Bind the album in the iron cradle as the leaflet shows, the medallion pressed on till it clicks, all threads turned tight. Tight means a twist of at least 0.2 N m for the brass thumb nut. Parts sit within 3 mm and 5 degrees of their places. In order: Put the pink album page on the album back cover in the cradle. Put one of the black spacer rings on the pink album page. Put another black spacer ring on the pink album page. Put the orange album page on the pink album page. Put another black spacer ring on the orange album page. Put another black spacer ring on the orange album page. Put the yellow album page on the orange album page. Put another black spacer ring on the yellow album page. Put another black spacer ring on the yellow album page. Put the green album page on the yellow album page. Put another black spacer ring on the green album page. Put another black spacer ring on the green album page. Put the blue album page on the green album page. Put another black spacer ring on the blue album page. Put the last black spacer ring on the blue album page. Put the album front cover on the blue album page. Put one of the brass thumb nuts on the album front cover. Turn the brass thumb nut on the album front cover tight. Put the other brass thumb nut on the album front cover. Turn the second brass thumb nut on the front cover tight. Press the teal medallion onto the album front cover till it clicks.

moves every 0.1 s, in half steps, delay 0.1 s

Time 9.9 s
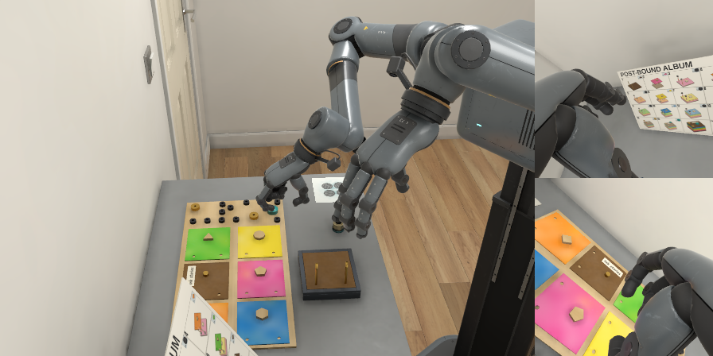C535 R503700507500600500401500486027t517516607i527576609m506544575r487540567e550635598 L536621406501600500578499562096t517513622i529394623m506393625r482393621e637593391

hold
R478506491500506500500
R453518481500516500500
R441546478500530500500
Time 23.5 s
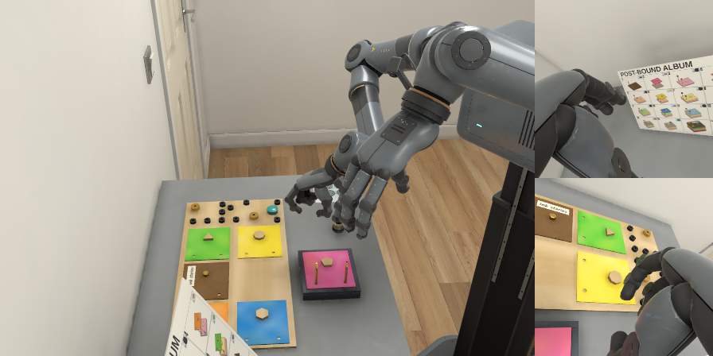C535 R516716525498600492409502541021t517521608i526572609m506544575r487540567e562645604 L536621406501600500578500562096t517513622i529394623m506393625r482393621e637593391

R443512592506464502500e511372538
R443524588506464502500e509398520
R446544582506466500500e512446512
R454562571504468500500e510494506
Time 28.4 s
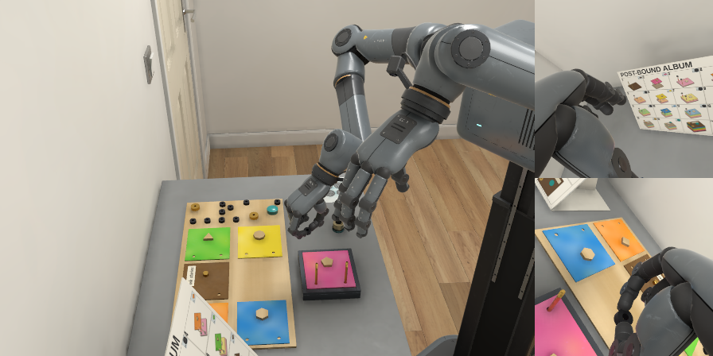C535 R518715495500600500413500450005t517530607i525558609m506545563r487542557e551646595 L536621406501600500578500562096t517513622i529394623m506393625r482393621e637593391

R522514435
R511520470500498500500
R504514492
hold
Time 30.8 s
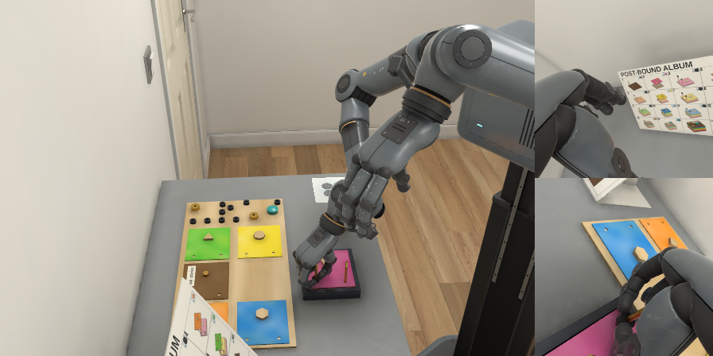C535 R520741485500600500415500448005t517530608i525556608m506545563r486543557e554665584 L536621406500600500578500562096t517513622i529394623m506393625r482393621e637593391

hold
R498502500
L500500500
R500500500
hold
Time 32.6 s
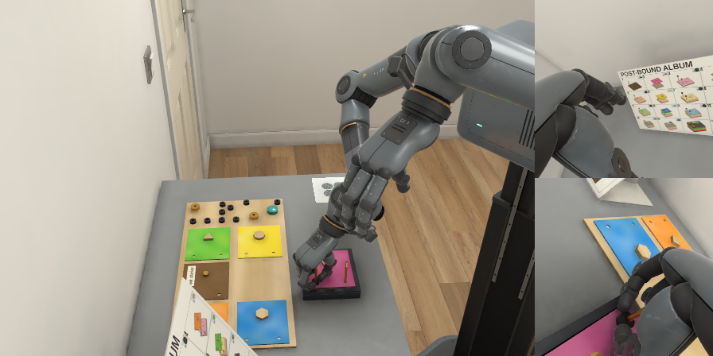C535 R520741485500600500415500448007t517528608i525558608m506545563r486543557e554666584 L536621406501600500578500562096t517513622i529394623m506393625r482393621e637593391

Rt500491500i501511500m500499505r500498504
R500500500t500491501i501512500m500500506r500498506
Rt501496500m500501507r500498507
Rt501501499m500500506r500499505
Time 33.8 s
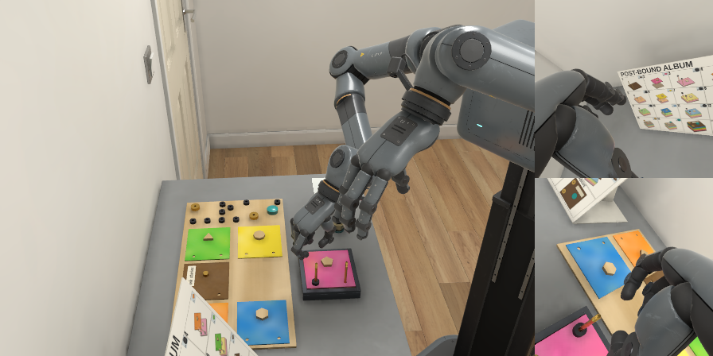C535 R518717495499600499412499453020t517521607i526572608m506544575r487540567e552645597 L536621406501600500578499562096t517513622i529394623m506393625r482393621e637593391

R471512621500530498500e527412547
R471522619502532500500
R471528617502532500500
R471530615502534500500
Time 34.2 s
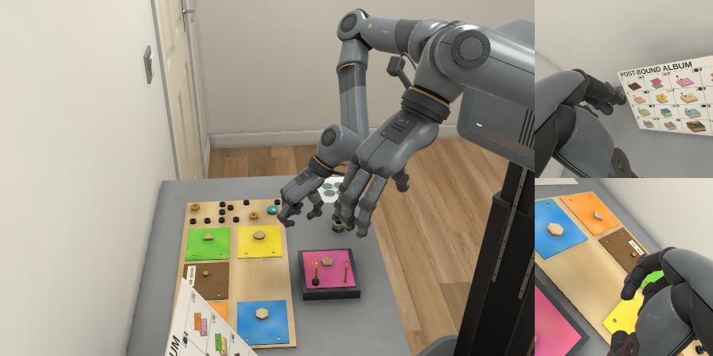C535 R511719521500600499403500474020t517521607i526572608m506544575r487540567e558627606 L536621406501600500578500562096t517513622i529394623m506393625r482393621e637593391

R471532617502534500500
R471534619500534500500e522472515 Le502500500
R471534617500532502500e526484513
R471536615502530502500e527500517
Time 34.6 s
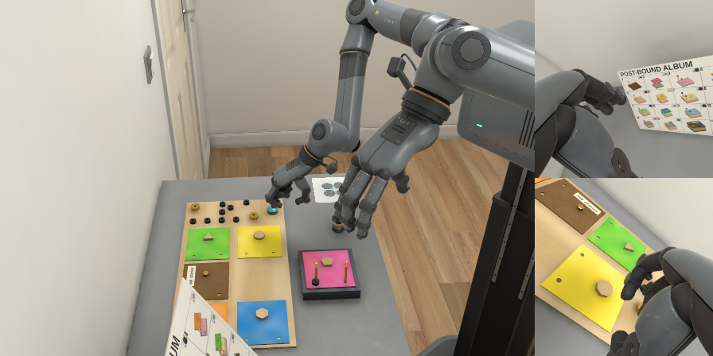C535 R505726547500600499400500499020t517521607i526572608m506544575r487540567e563620609 L536621406501600500578499562096t517513622i529394623m506393625r482393621e637593391

R473540611502526500500e526514515
R475548603500522500500e528524513
R482550577500514500500
R489550542
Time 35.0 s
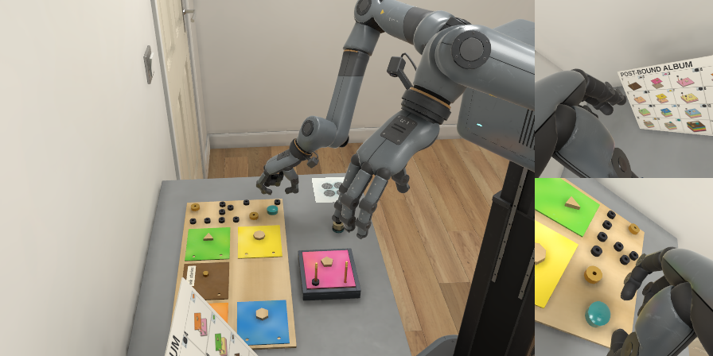C535 R499736570500600499401500517020t517521607i526572608m506544575r487540567e569625612 L536621406501600500578500562096t517513622i529394623m506393625r482393621e637592391

R496536514502502502500
R500516502
hold
hold
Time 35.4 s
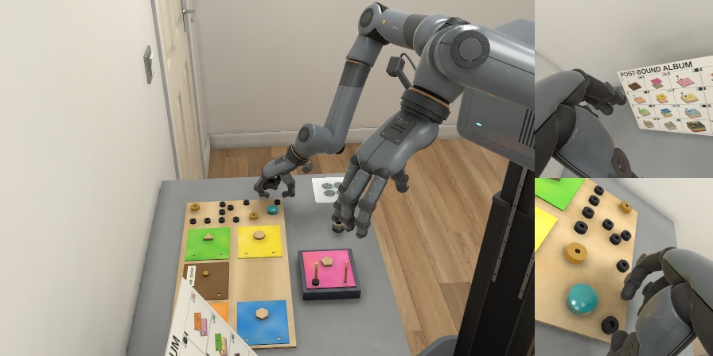C535 R498742573500600500402500518020t517521607i526572608m506544575r487540567e571631612 L536621406501600500578499562096t517513622i529394623m506393625r482393621e637592391

hold
hold
R500516500t500503501i500497501
R502530500t500504501i500496501
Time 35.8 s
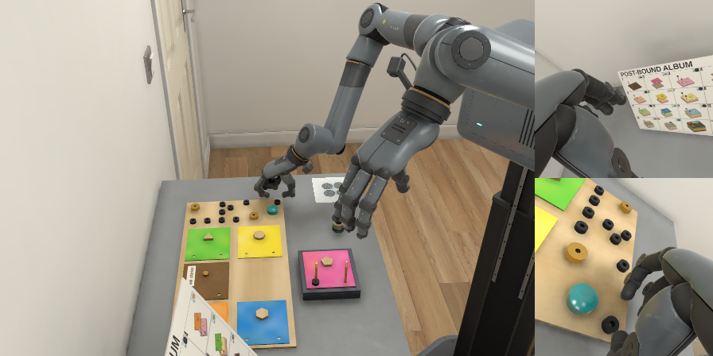C535 R498743573500600500402500518020t517522607i526571609m506544575r487540567e571633612 L536621406501600500578500562096t517513622i529394623m506393625r482393621e637592391

R502528500t500504500i500495500
R500520500t500503500i500495500
Ri500495500
Rt500502500i500495500
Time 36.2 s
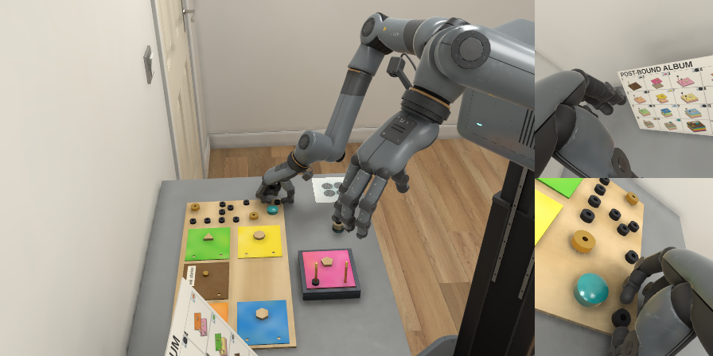C535 R498748573499600500402499518013t518526608i526566609m506544575r487540567e572637611 L536621406501600500578500562096t517513622i529394623m506393625r482393621e637592391

R502504500t500502500i500495500
Rt500503500i500495500
Rt500504500i500495500
Ri500495500
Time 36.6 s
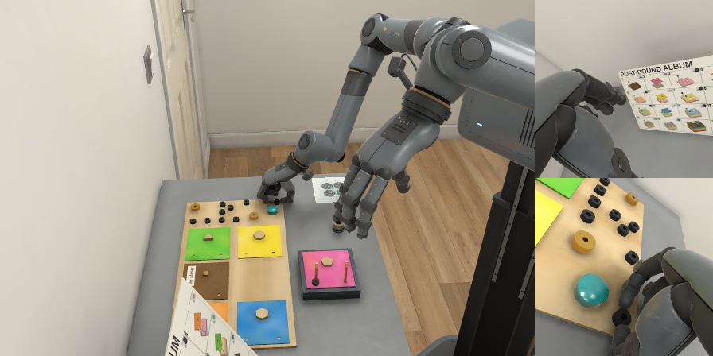C535 R498748573499600500402499518008t517528608i525560609m506544575r487540567e572638611 L536621406501600500578500562096t517513622i529394623m506393625r482393621e637592391

Rt500504500i500495500
Rt500500499i500499500
Rt500502499i500498498m500500498r500500498
Rt501504498i500496497m500500497r500500497
R502498500t501505498
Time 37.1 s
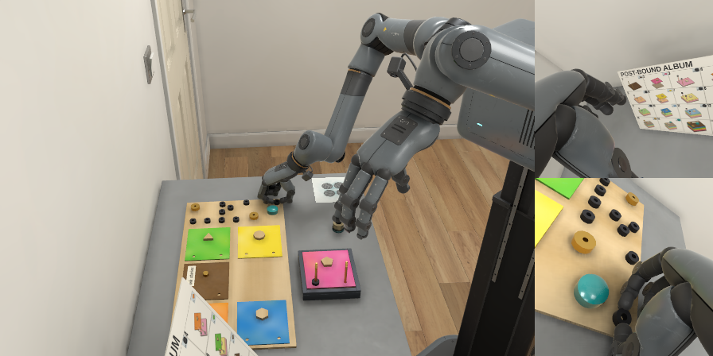C535 R498748573499600500402499518005t517529607i525558608m506544573r487540565e572638611 L536621406501600500578499562096t517513622i529394623m506393625r482393621e637592391

R502492500t501506499i500494498m500500497r500500497
R500482502m500500497r500500497
R500476502m500500497
R502484500i500494497m500500497r500500497
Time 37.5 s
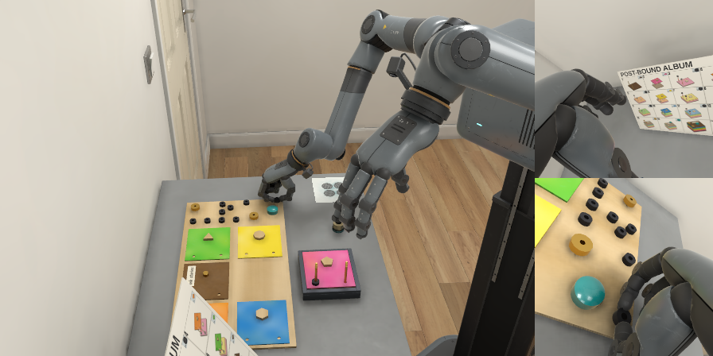C535 R499745574499600500402500519004t517530607i525558609m506544570r487540562e572634612 L536621406501600500578499562096t517513622i529394623m506393625r482393621e637592391

R502494498
Rt501506498m500500497r500500497
R498500500
R500496500m500500497r500501498e490490498
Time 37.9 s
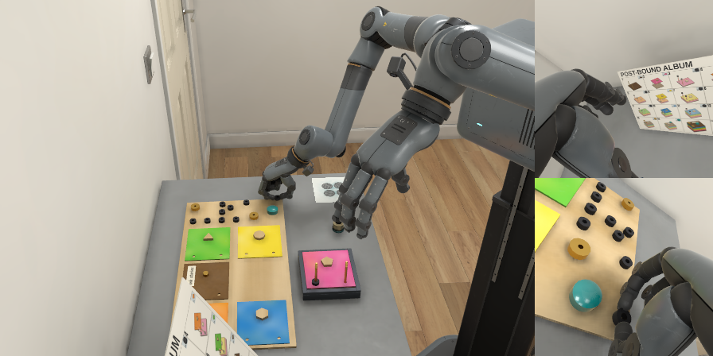C535 R499744573499600500402499518004t517530607i525558609m506544567r487540559e572634612 L536621406501600500578500562096t517513622i529394623m506393625r482393621e637592391

R502474500500498500500e486462500
R502446496500496500500e488434502
R508422484500490500500m500501498r500501499e488412498 Le498500500
R517408465500484498500e508420504 Le498502500
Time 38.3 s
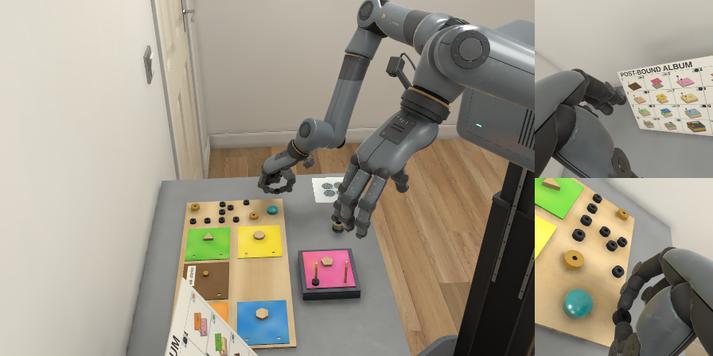C535 R499733572499600500401499514004t517530607i525558609m506544564r487541557e569620612 L536621406501600500578499562096t517513622i529394623m506393625r482393621e637593391

R528414439500480498500e536458515
R536424419500476500500e551500521
R541444405500474502500e545534519
R545466397500472500500e526552509
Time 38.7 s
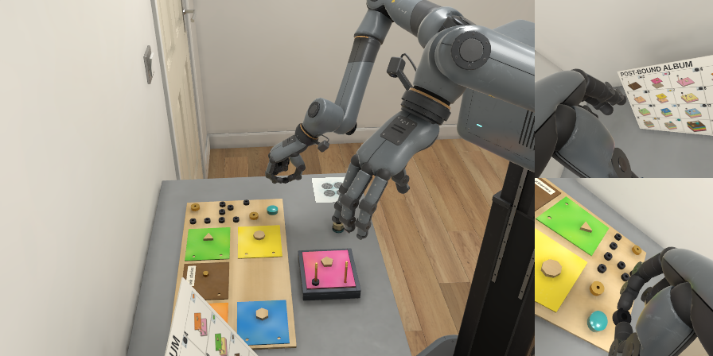C535 R507717555500600500400500497005t517530607i525558609m506545563r487542557e578618615 L536621406501600500578499562096t517513622i529394623m506393625r482393621e637593391

R547484391498472500500e492542496
R547494389498470500500e459526483
R547498389500470500500e439520474
R549500389500472500500e435528470
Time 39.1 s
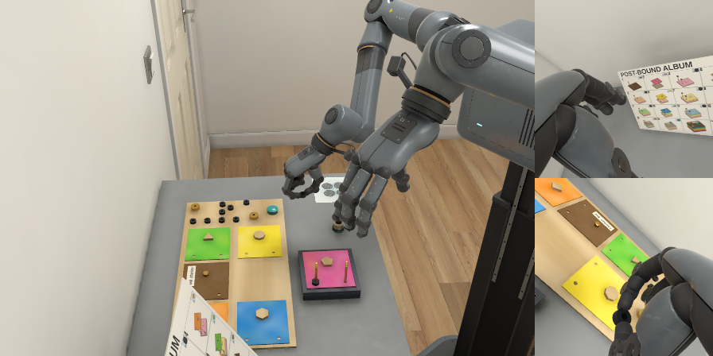C535 R517715531499600500403499475005t517530607i525558609m506545563r487542557e571626613 L536621406501600500578500562096t517513622i529394623m506393625r482393621e637592391

R549500391500472498500e447552470
R549498391498472498500e461576465
R549498389498476498500e467596457
R549498389498478500500e470604445
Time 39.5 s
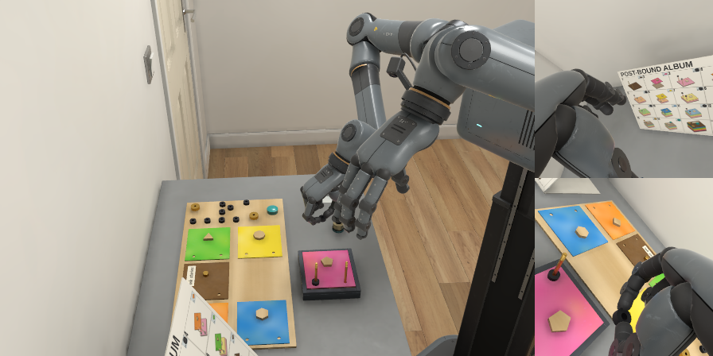C535 R527715510500600500409500459005t517530607i525558609m506545563r487542557e563636607 L536621406501600500578500562096t517513622i529394623m506393625r482393621e637593391

R547500395498482500500
R541504407500486500500
R528512437500492500500
R513520470
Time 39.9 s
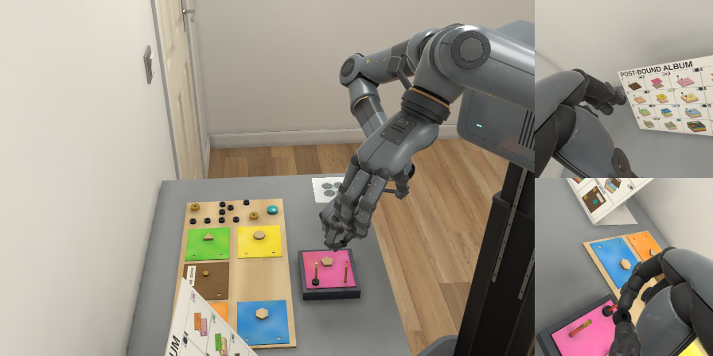C535 R537717487499600500415500448005t517530607i525558609m506545563r487542557e557661591 L536621406501600500578499562096t517513622i529394623m506393625r482393621e637593391

R506516490
R502506498
hold
hold
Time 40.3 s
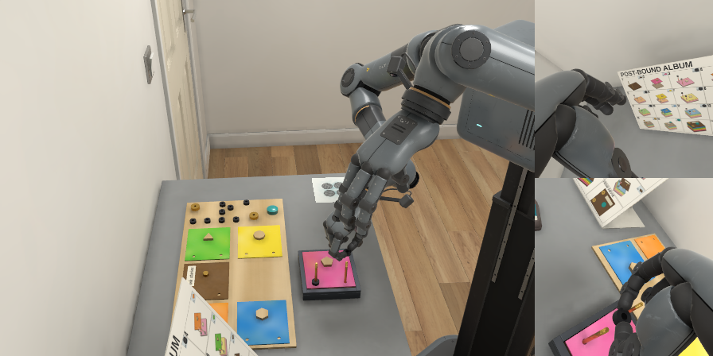C535 R537719486500600500415500448005t517530607i525558609m506545563r487542557e558663590 L536621406501600500578500562096t517513622i529394623m506393625r482393621e637593391

R500512502
R502524502
R502526502
R500522502
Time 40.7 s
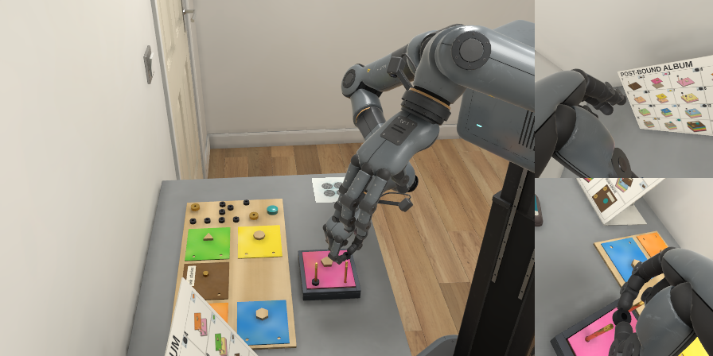C535 R537723486500600500415500448005t517530607i525558609m506545563r487542557e559664590 L536621406501600500578499562096t517513622i529394623m506393625r482393621e637593391

R500518500
R500512500
R500510500
R500512500
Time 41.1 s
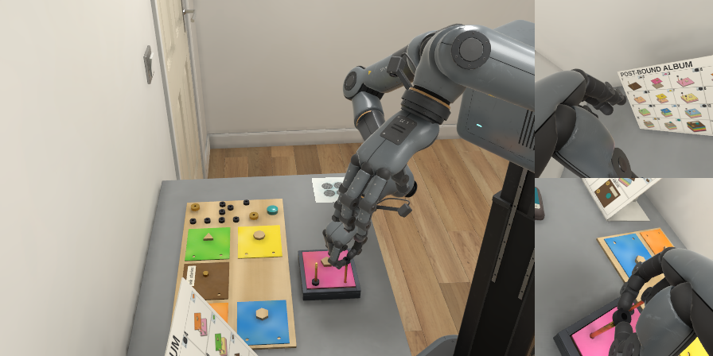C535 R537726486500600500415500448005t517530607i525558609m506545563r487542557e560665590 L536621406501600500578499562096t517513622i529394623m506393625r482393621e637593391

R500518500e498500498
R500526500
R500532500
R500538500
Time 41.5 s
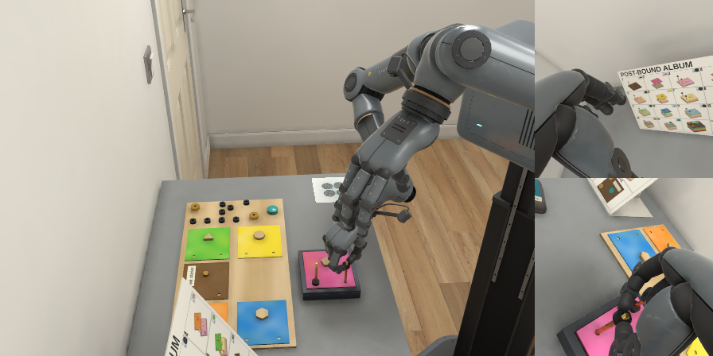C535 R537731486500600500415500448005t517530607i525558609m506545563r487542557e560666589 L536621406501600500578500562096t517513622i529394623m506393625r482393621e637593391

R500542500
R500540498
R500534498
R500526500
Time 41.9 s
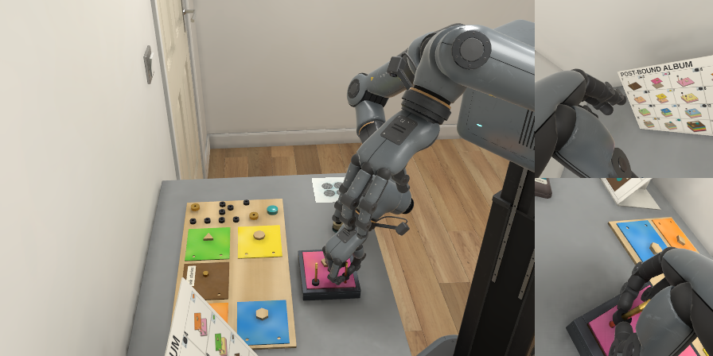C535 R537740486500600500415500448005t517530607i525558609m506545563r487542557e563670587 L536621406501600500578500562096t517513622i529394623m506393625r482393621e637593391

R500516500
hold
hold
hold
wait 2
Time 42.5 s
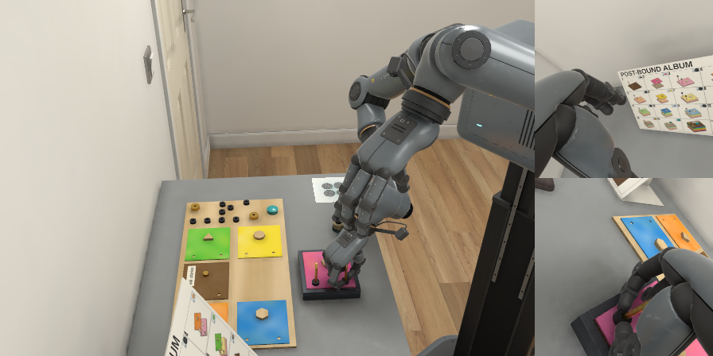C535 R537742486500600500415500448005t517530607i525558609m506545563r487542557e563670587 L536621406501600500578500562096t517513622i529394623m506393625r482393621e637593391

R500500498
Ri499493496r500501500
hold
hold
Rt501503499i500497498
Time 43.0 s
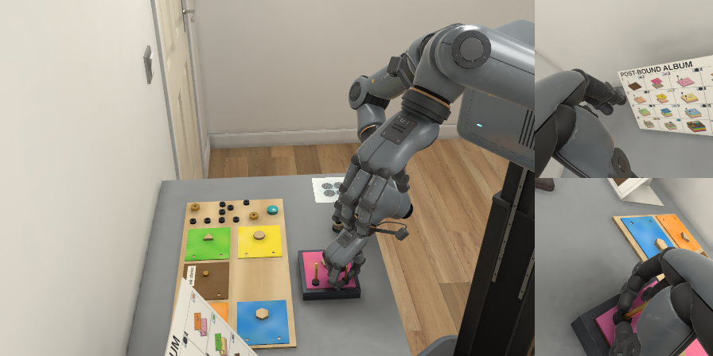C535 R537742486500600500415500448005t517530607i525558609m506545563r486543557e563670587 L536621406501600500578500562096t517513622i529394623m506393625r482393621e637593391

Rt500501500i500501500r500499500
R500498500t500499500
Rt500498500i500502500
Rt500498500i500502500
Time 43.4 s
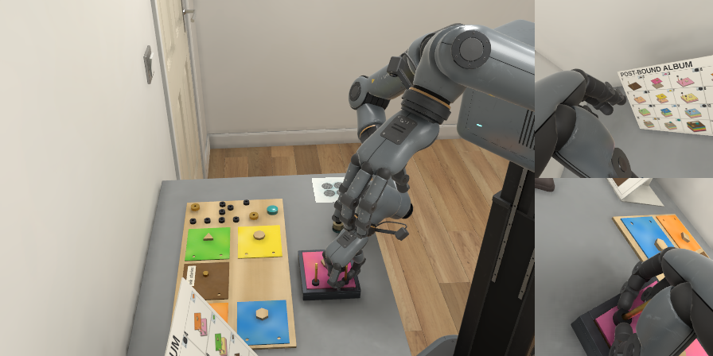C535 R538742486500600500415500448006t517529608i525559609m506545563r487542557e563670587 L536621406501600500578500562096t517513622i529394623m506393625r482393621e637593391

Rt500497500i500503500
Rt500492500i501510500m500499504r500499504
R500500500t500488501i501514500m500498507r500499505
Rt500491501i501512500m500499508r500500506
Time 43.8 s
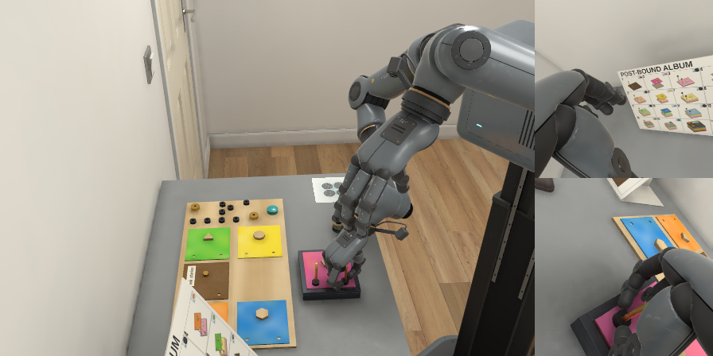C535 R537742486500600500415500448015t517523607i526565609m506544565r487541559e563670587 L536621406501600500578499562096t517513622i529394623m506393625r482393621e637593391

Rt501496500m500500507r500499506
Rm500500505r500499505
Rm500500503
R500488500m500500502
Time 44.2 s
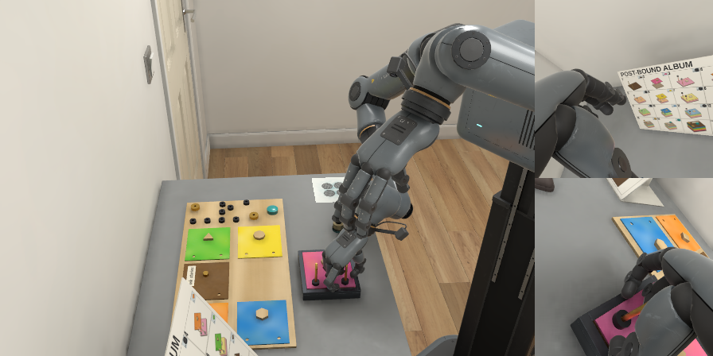C535 R537742486500600500415500448026t517517608i527575609m506544573r487540565e563670587 L536621406501600500578499562096t517513622i529394623m506393625r482393621e637593391

R500464500
R500436500e480474513
R500412502
R482406497
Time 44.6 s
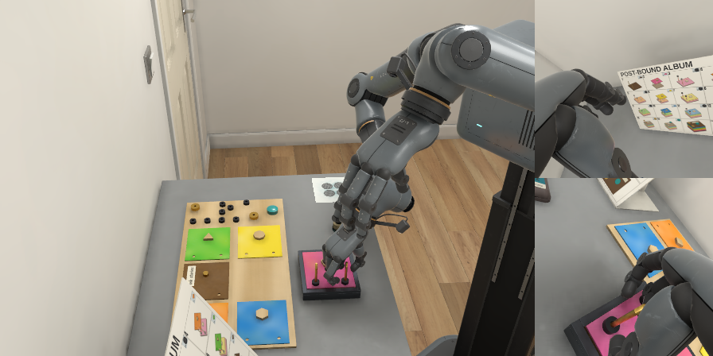C535 R537731486499600500415499448026t517517608i527575609m506544575r487540566e560666589 L536621406501600500578499562096t517513622i529394623m506393625r482393621e637593391

R452418487500498498500
R423444480
R401474475500498500500e455478475
R391494473e455484467
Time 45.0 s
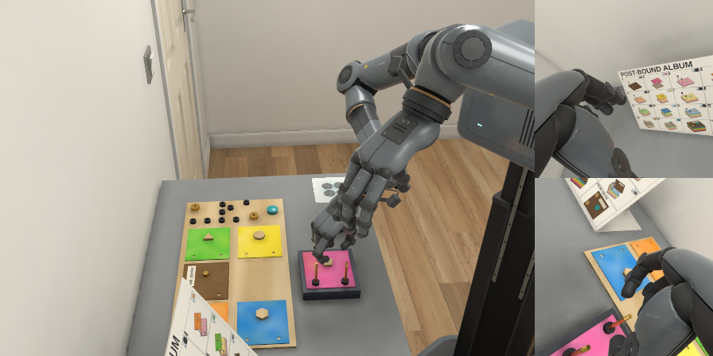C535 R525716483501600500415500447026t517517608i527575609m506544575r487540566e551660586 L536621406501600500578500562096t517513622i529394623m506393625r482393621e637593391

R387498473500498502500
R389498473500496502500
R391500473
R389502473500498500500
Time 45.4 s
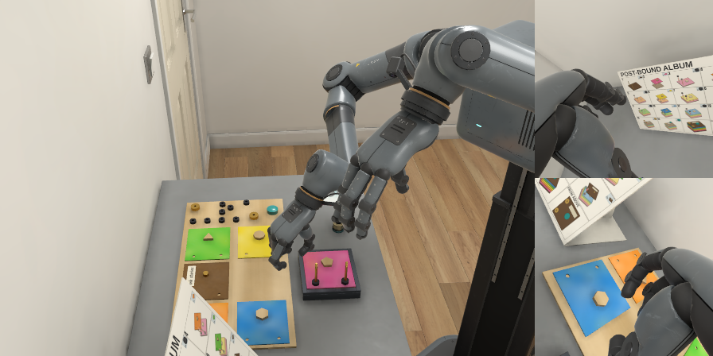C535 R500716477500600500416500445026t517517608i527575609m506544575r487540566e543658577 L536621406501600500578500562096t517513622i529394623m506393625r482393621e637593391

R389502473500498500500
R389506471500498502500
R389516473498498502500
R397532475498496502500e474498429
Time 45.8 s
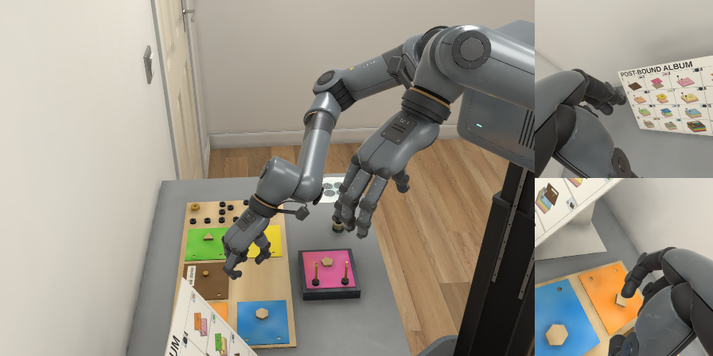C535 R476717471501600500417501444026t517517608i527575609m506544575r487540566e536658564 L536621406501600500578500562096t517513622i529394623m506393625r482393621e637593391

R403550477
R421570480
R448588486500498502500
R470586493
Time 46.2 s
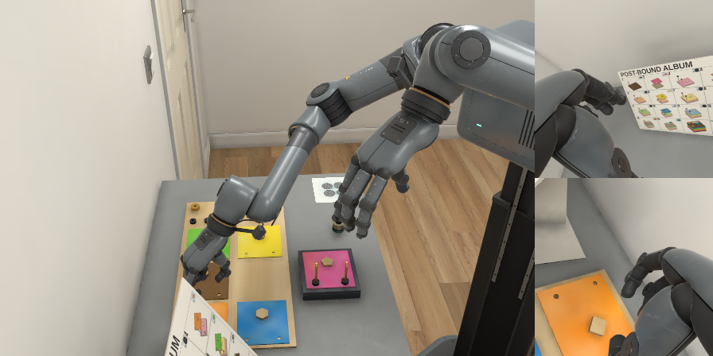C535 R457728467501600499418501443026t517517608i527575609m506544575r487540566e534660546 L536621406501600500578500562096t517513622i529394623m506393625r482393621e637593391

R488568498
R500542500
R504520502
hold
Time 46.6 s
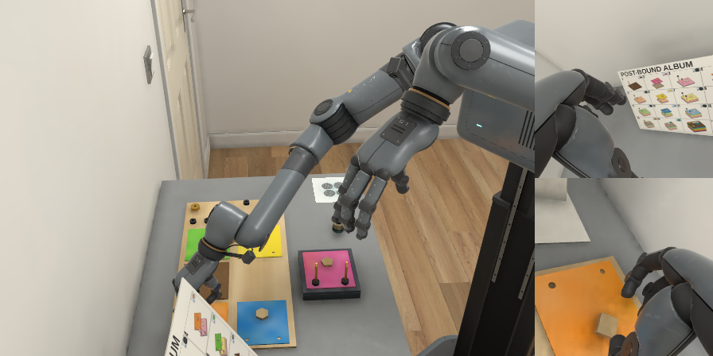C535 R454741466501600500419500442026t517517608i527575609m506544575r487540566e536663539 L536621406501600500578500562096t517513622i529394623m506393625r482393621e637593391

R502502500
hold
R500510498t500505500i500495500
R500524496500502500500
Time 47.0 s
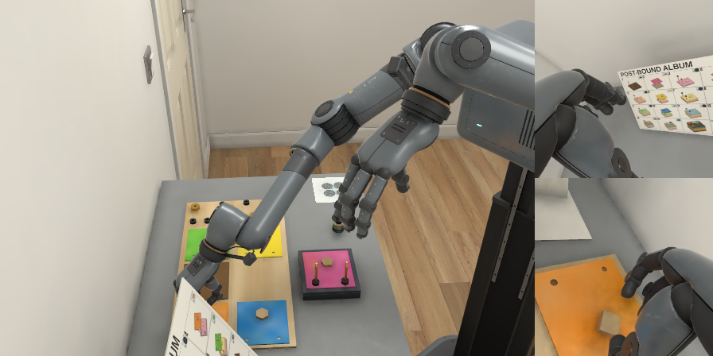C535 R454741466500600500419500442025t517517608i527575609m506544575r487540566e536663538 L536621406501600500578499562096t517513622i529394623m506393625r482393621e637593391

R500530496i500495500
R500526496500502502500t500503500i500495500
R500516500i500495500
Rt500502500i500495500
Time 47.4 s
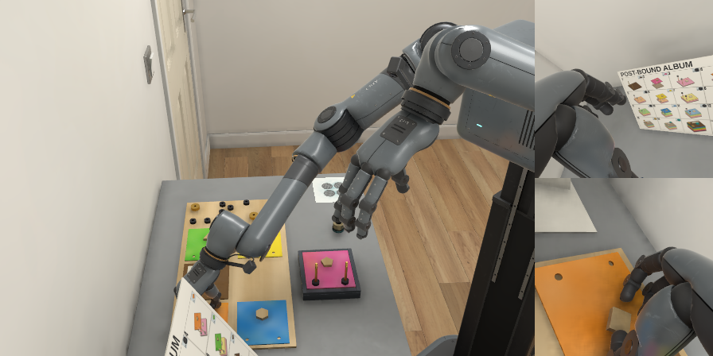C535 R454747465500600500418500443018t517522608i526569609m506544575r487540566e537664534 L536621406501600500578499562096t517513622i529394623m506393625r482393621e637593391

Rt500497500i500495500
Ri500495500
Ri500495500
Ri500495500
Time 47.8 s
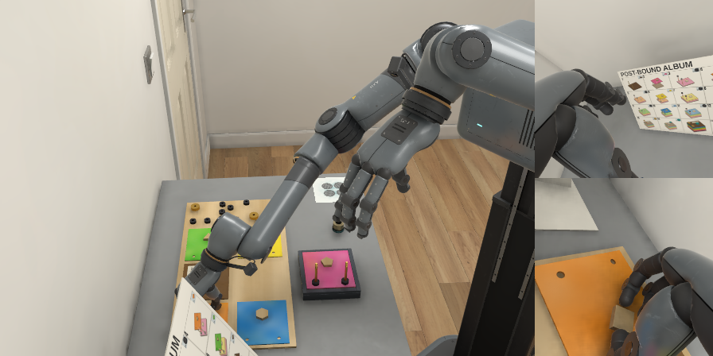C535 R454747465500600499418499443015t518522607i525563609m506544575r487540566e538665533 L536621406501600500578500562096t517513622i529394623m506393625r482393621e637593391

Ri500495500
Ri500495500
Rt500502500i500499499
Rt500505499i500498498m500500498r500500498
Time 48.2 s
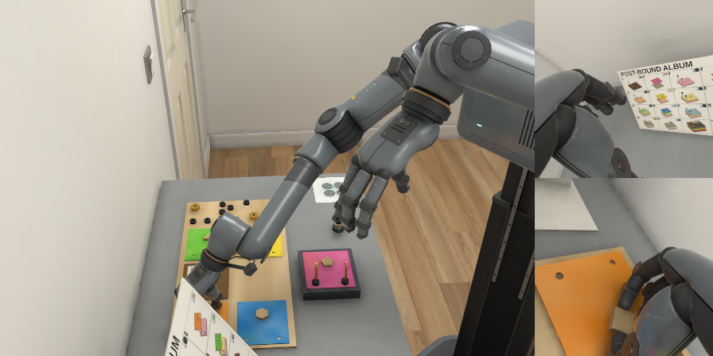C535 R454747465500600500418499443014t517520607i525557609m506544575r487540566e538665533 L536621406501600500578500562096t517513622i529394623m506393625r482393621e637593391

Rt501508499i500496497m500500497r500500497
R500502500
R500500500t500506499i499492497m500500497r500500497
R498496500i499491496m500500497r500500497
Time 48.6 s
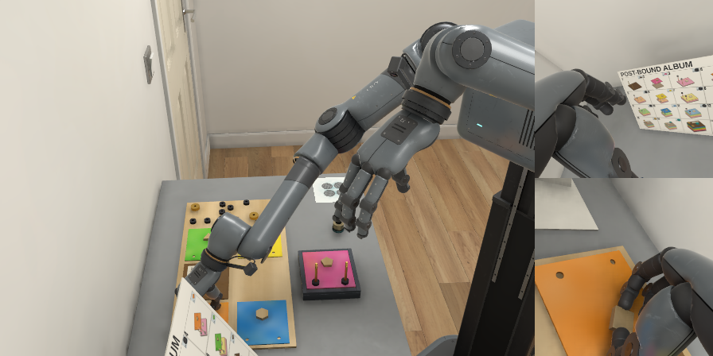C535 R454747466500600500418499443010t518525608i525559609m506544572r487540564e538665534 L536621406501600500578500562096t517513622i529394623m506393625r482393621e637593391

R498488498m500500497
R498478498m500500497r500500497
R500478500
Rm500500497r500501497
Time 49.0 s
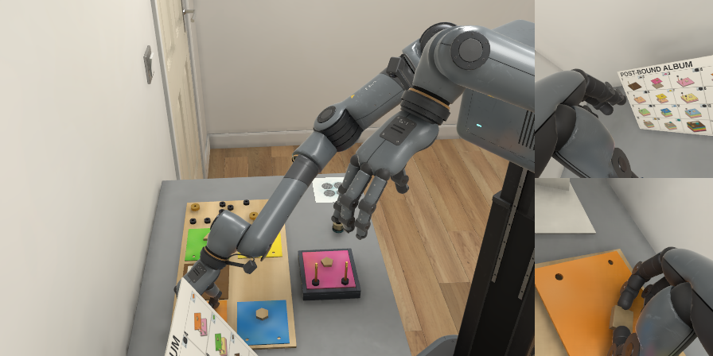C535 R454744465500600500418500443009t517526608i525560610m506544568r487540560e537664536 L535621406501600500578499562096t517513622i529394623m506393625r482393621e637593391

hold
Rm500500497r500501498
hold
R502484500
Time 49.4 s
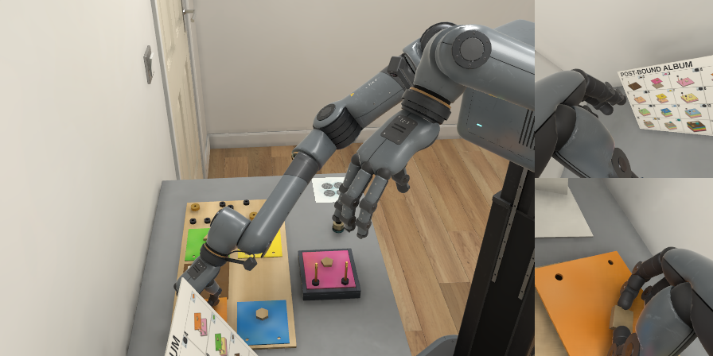C535 R454743465500600500418499443009t517526608i525560610m506544565r487541558e537664536 L536621406501600500578500562096t517513622i529394623m506393625r482393621e637593391

R504458502m500501498r500501499
R514432508e486480556
R533410517500500498500e484472580
R555408528
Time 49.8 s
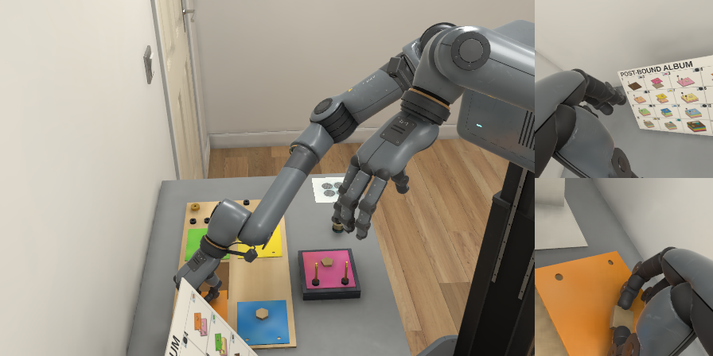C535 R456732466499600500418499443009t517526608i525560610m506545563r486542556e534660548 L536621406501600500578499562096t517513622i529394623m506393625r482393621e637593391

R577420542
R595444549500502498500
R606466553
R612484555
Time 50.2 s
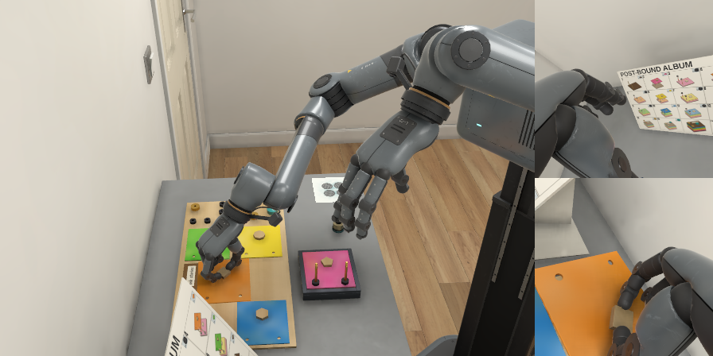C535 R474717475499600499417499444009t517526608i525560610m506545563r486542556e539657571 L536621406501600500578499562096t517513622i529394623m506393625r482393621e637593391

R614494555e538480585
R614500557500502498500e542476581
R614500557e546474575
R614502557e548472569
